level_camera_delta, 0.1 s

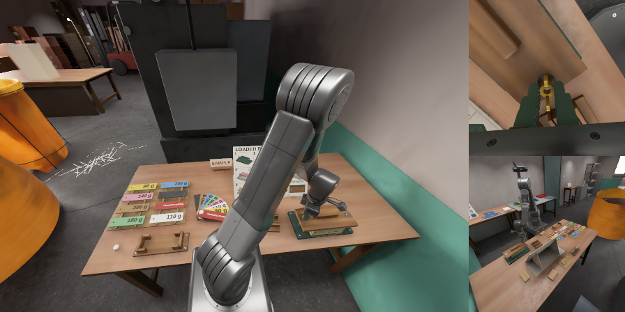R 316 644 364, 0 100 1, -48 1 -88, 16. Base. Camera 763, 0 64 77, 100 0 0

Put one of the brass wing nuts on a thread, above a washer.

R500506500500500500484 B500500500
